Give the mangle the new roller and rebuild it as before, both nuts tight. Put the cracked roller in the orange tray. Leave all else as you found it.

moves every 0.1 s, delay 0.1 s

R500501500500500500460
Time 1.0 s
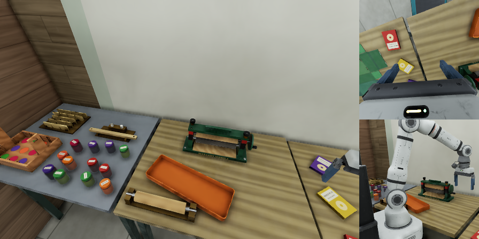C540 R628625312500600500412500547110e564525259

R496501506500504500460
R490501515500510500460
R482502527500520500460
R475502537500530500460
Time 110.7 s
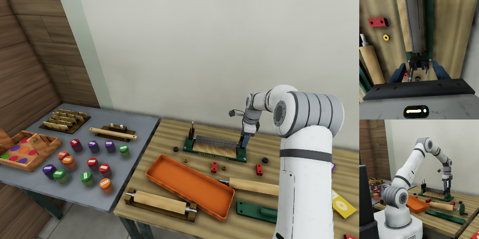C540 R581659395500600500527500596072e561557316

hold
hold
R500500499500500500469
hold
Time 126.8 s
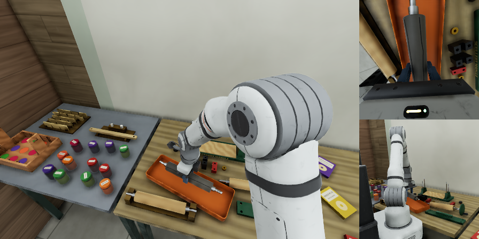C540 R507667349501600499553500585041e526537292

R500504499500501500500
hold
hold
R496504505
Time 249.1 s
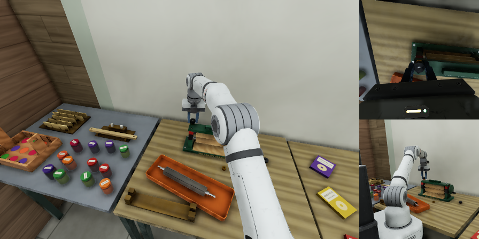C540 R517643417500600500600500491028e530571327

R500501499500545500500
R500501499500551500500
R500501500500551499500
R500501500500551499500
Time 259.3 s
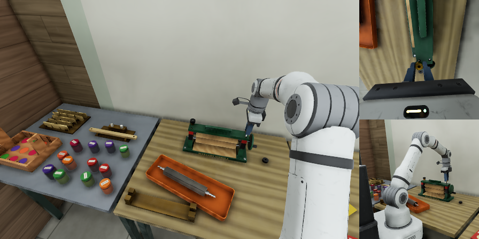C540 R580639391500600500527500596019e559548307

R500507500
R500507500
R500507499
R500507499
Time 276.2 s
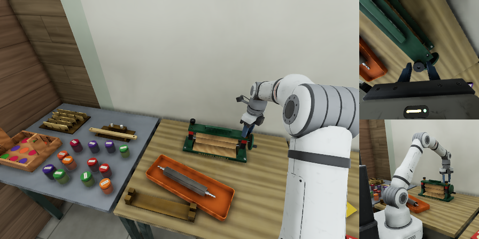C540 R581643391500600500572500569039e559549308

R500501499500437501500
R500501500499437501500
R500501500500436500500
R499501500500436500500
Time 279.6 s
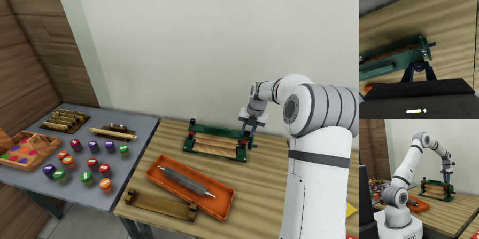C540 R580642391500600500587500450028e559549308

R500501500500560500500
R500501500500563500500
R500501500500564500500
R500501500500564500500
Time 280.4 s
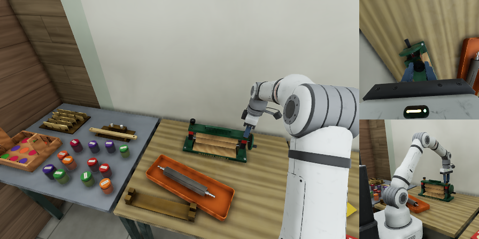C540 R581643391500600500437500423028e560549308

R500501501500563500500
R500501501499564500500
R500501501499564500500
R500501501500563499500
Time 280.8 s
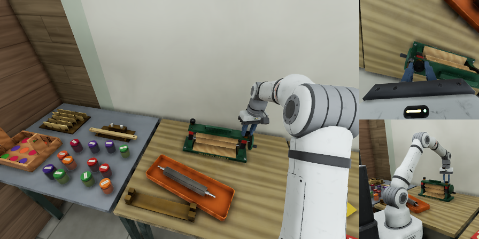C540 R580643391500600500400500501028e560549308

R500501501500563499500
R500501501500563499500
R500501501500564499500
R501501501500564499500
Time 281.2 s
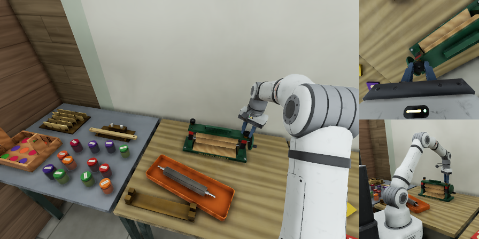C540 R580643391499600500438499579028e559549308

R501501501499563499500
R501501501499563499500
R501501501499563499500
R501501501499563500500
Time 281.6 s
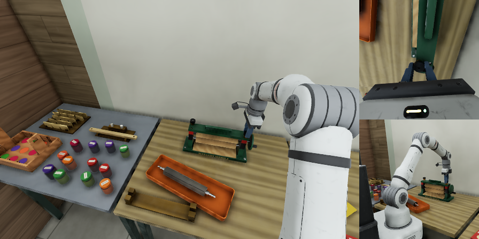C540 R580643391500600500523500597028e560549308

R501501500499563500500
R501501500499564500500
R501501500499564500500
R500501500499559500500
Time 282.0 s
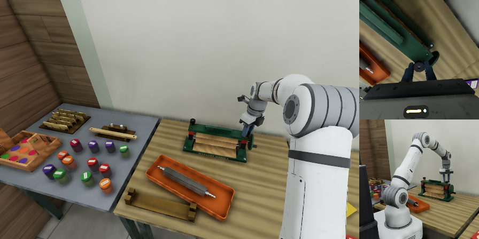C540 R580643391500600500591500543028e560549308

R500501500500538500500
R500501500500516500500
hold
hold
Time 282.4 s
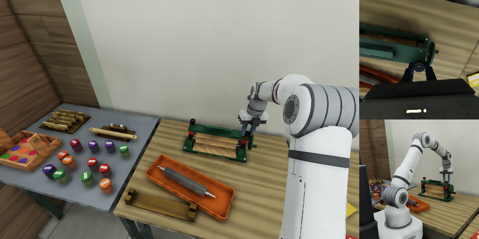C540 R580643391500600500600500498028e559549308

R500501500500500500511
hold
hold
hold
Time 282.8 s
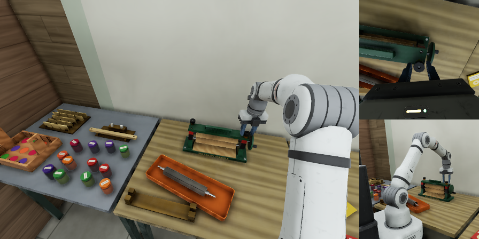C540 R580643391500600500600500498039e559549308

R500501500500495500500
R500501500500475500500
R500501500500452500500
R500501500500440500500
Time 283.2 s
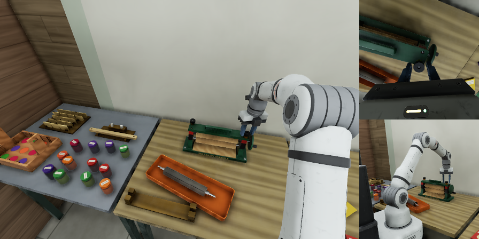C540 R580643391500600500598500521039e559549308

R500501500500437500500
R500501499500437500500
R500501499500436500500
R500501500500436500500
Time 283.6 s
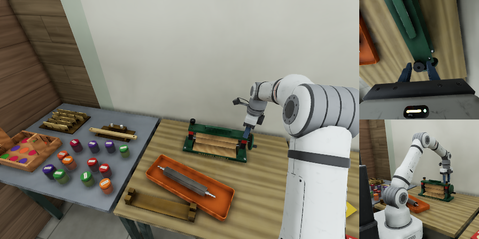C540 R580643391500600500546500589039e559549308

R500501500500437501500
R500501500500437501500
R500501500500437500500
R500501500500437500500
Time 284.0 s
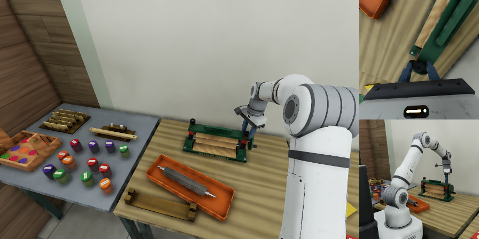C540 R580643391500600500459500591039e559549308

R499501500500436500500
R500501499500436500500
R500500499500437500500
R500500500500437500500
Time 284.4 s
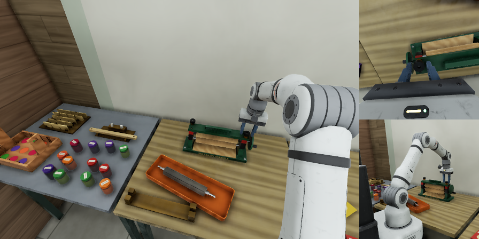C540 R580643391500600500403500524039e559549308

R500501500500437500500
R500502500500437500500
R500501500500437500500
R500501500500436500500
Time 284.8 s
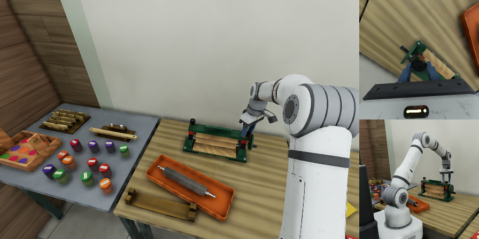C540 R580643391500600500420500440039e559549308

R500501500500436500500
R500501499500437500500
R500501500500437500500
R500501500500437500500
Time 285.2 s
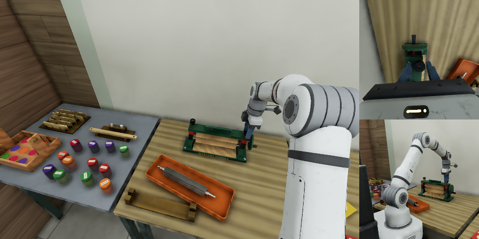C540 R580643391500600500497500400039e559549308

R500501500500436500500
R500500499500436500500
R500500499500441501500
R500501500500462501500
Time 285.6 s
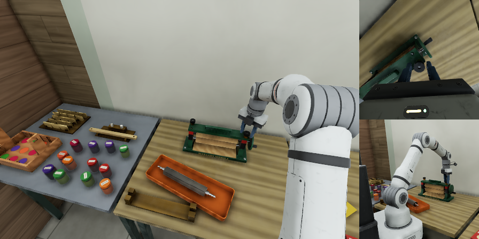C540 R580643391500600500576500435039e559549308

R500502500500484500500
R500501500
hold
R500500500500501500479
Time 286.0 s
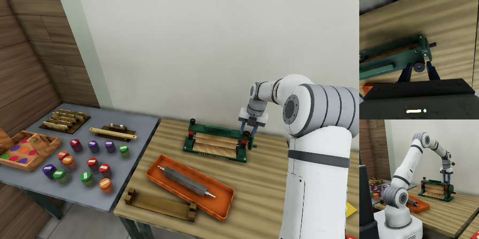C540 R581643391500600500589500455039e559549308

R500501500
hold
hold
R500501500500504500500
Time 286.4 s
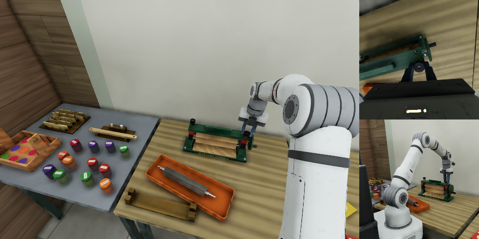C540 R581643391500600500589500455028e559549308

R500501500500525500500
R500501500500548500500
R500501500500560500500
R499501500500563500500
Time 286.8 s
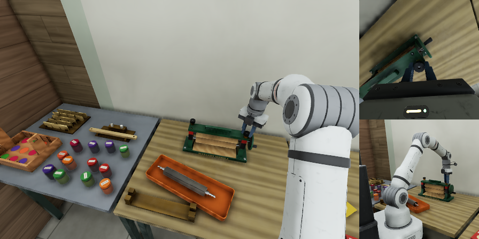C540 R581643391500600500561500421028e559549308

R499501500500563500500
R499501500500563500500
R499501501500563499500
R499501501500564499500
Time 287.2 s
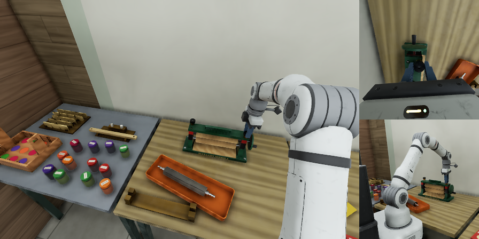C540 R581643391500600500477500403028e559549308

R499501501500564500500
R499501501500563500500
R499502501500563500500
R500502501500563500500
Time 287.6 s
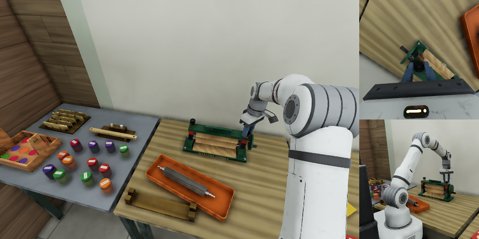C540 R580643391500600500410500457028e559549308

R500502502499563500500
R500502502499564500500
R500502502500564499500
R500502502500563499500
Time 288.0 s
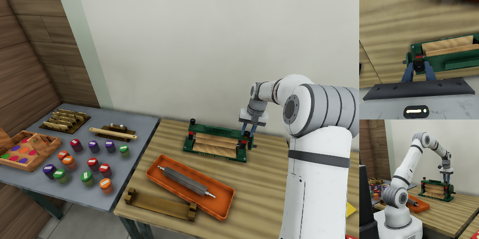C540 R580643391499600500410500545028e560549308

R501502501500563499500
R501502501500563499500
R501502501499564499500
R501502501499564499500
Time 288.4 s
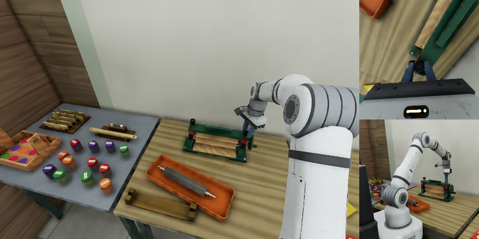C540 R580643391499600501478499598028e560549308

R501502501499563499500
R501502501499563499500
R501502500499563499500
R501502500499563500500
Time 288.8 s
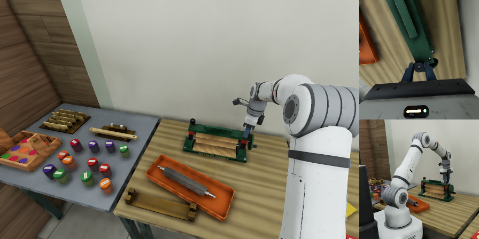C540 R580643391500600501563500578028e559549308

R501502500499563500500
R501502500499560500500
R500502500499539500500
hold
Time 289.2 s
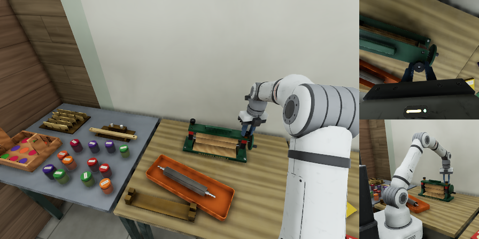C540 R580643391500600501600500504028e559549308

hold
R500502500499500500500
hold
R500502500499500500512
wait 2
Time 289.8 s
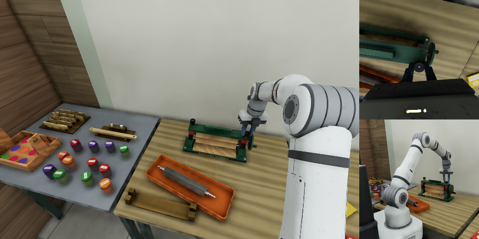C540 R580643391500600501600500499028e559549308

hold
R500500499500496500500
R500500499500476500500
R500501500500453500500
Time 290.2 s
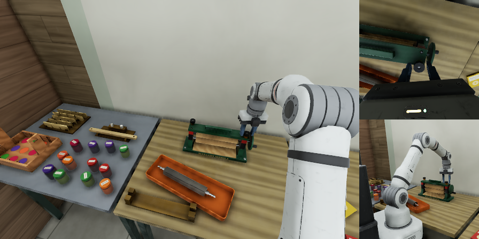C540 R580643391500600500600500501040e559549308

R500501500500439500500
R500501500500437501500
R500500499500437501500
R500501500500437500500
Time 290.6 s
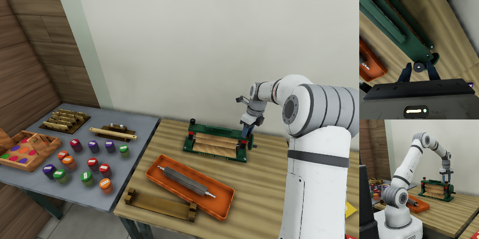C540 R580643391500600500572500569040e559549308

R500501500500436500500
R500501500500436500500
R500501500500437501500
R500501500500437501500
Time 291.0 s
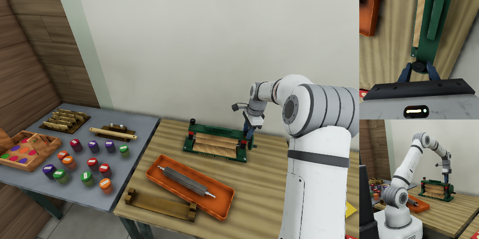C540 R580643391500600500491500600040e559549308

R500501500500437500500
R500501499500436500500
R499501499500436500500
R500501500500437500500
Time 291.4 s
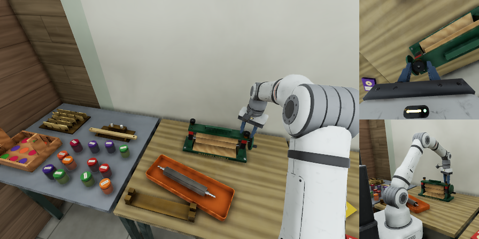C540 R580643391500600500417500555040e559549308

R500501500500437500500
R500501500500437500500
R500501500500437500500
R500501500500437500500
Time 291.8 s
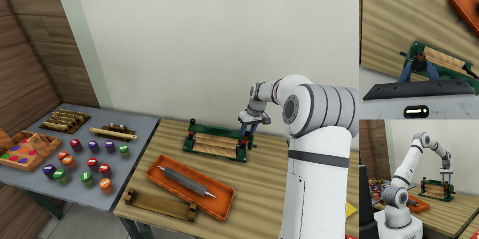C540 R580643391500600500405500469040e559549308

R500501500500436500500
R500501499500436500500
R500500499500437500500
R500500500500437500500
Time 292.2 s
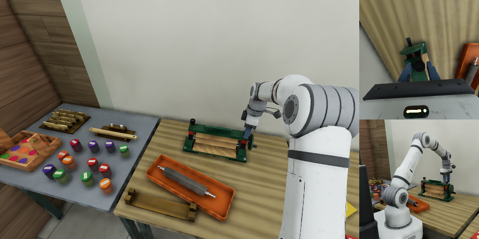C540 R580643391500600500465500406040e559549308

R500501500500437500500
R500502500500437500500
R500501500500436500500
R500500500500440500500
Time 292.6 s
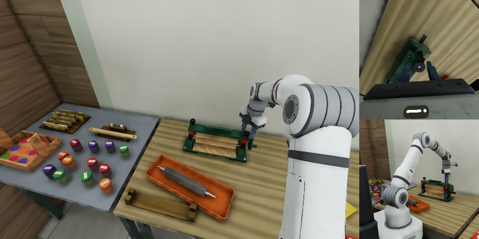C540 R580643391500600500551500414040e559549308

R500501500500462500500
R500501499500485500500
hold
hold
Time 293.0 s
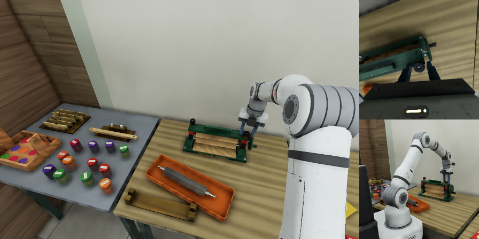C540 R580643391500600500589500455040e559549308

R500501500500500500479
hold
hold
hold
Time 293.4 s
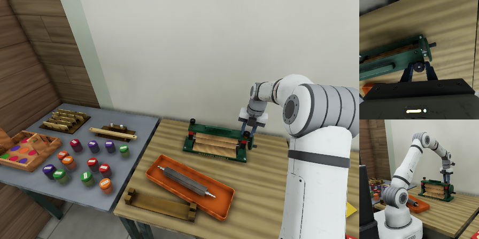C540 R580643391500600500589500455029e559549308

R500501500500504500500
R500501500500523500500
R500501500500543500500
R500501500500554500500
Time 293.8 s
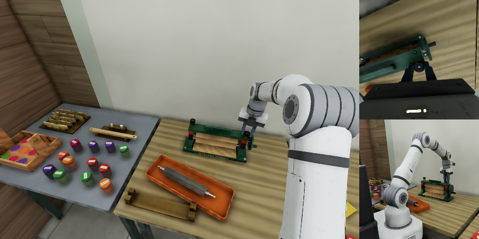C540 R581643391500600500583500444028e559549308

R500501500500557500500
R499501500500558500500
R499501500500557500500
R499501500500557500500
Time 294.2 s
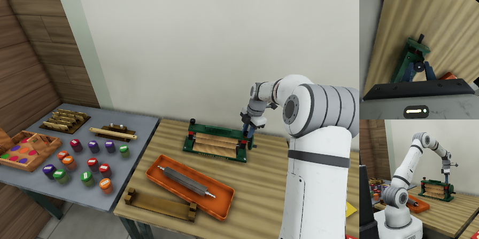C540 R581643391500600500519500402028e559549308

R499501501500557500500
R499501501500558500500
R499501501500557500500
R499501501500557500500
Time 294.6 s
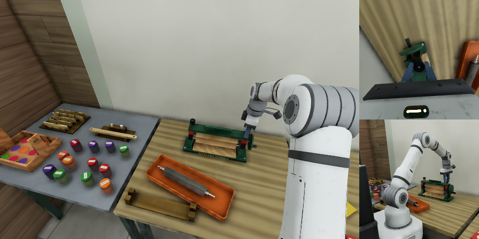C540 R580643391500600500442500419028e559549308

R500500501499555500500
R500500501499544500500
R500500501500532500500
R500500501500526500500
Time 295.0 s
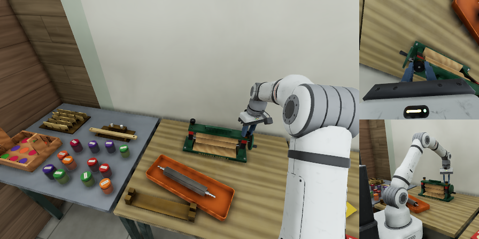C540 R581643391500600500402500479028e560549308

R500500501500524500500
R500500501500524500500
R500500501500524500500
R500500501500524500500
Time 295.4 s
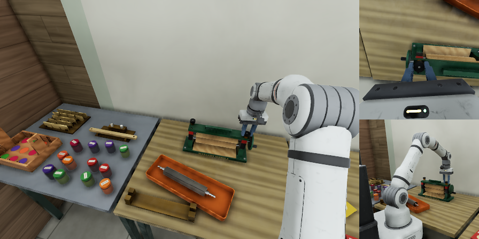C540 R580643391500600500401500514028e559549308

R500500501500523500500
R500500501501518500500
R500500501501512500500
R500500501500509500500
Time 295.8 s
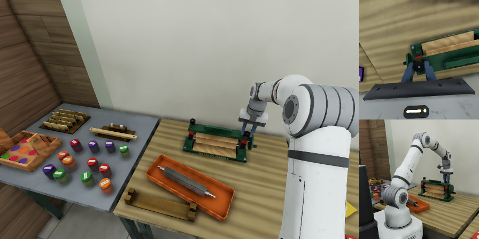C540 R580643391500600499410500543028e559549308

R500500501500509500500
R500501500500499500500
hold
hold
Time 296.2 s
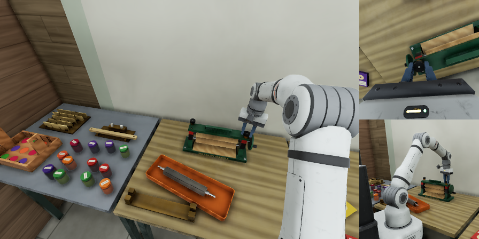C540 R580643391499600499413500550028e560549308

hold
hold
R500501500500499500522
hold
hold
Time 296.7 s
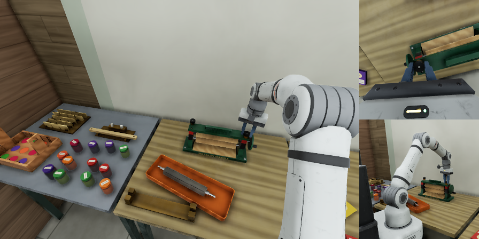C540 R580643391499600499412500548028e560549308

hold
hold
hold
hold
R500493500
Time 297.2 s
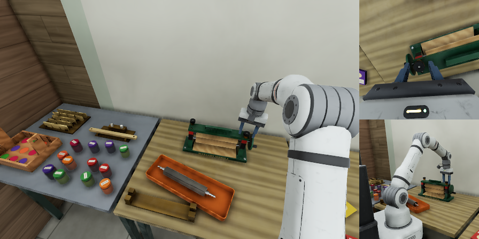C540 R580643391499600499412500547050e560549308

R500484499
R498475492
R496471482
R494472470
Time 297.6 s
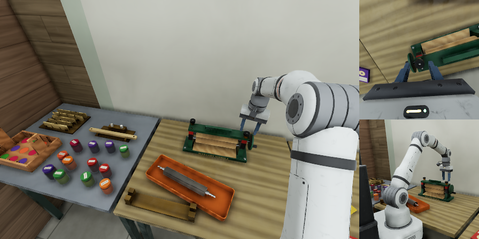C540 R580636389499600500412500547050e559547306

R492477460
R492484461
R493489469
R496495482
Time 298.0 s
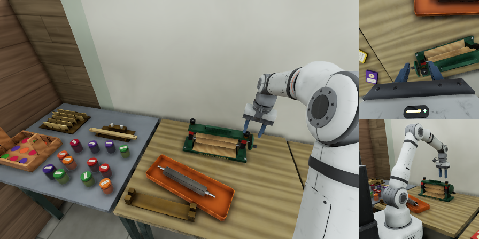C540 R576627375500600500412500547050e556536292

hold
hold
hold
hold
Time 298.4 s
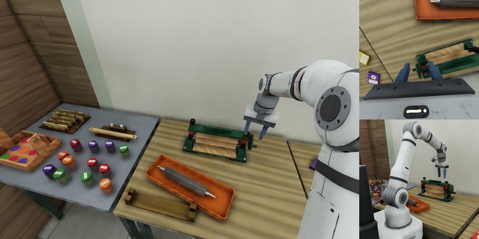C540 R576626371499600500412500547050e555534288

hold
hold
hold
hold
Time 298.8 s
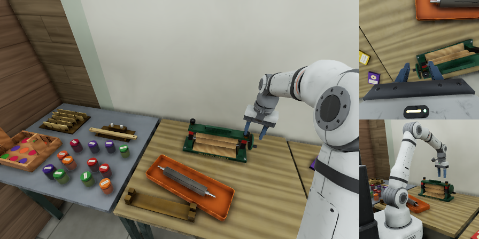C540 R576626371499600499412500547050e555534288

hold
hold
hold
hold
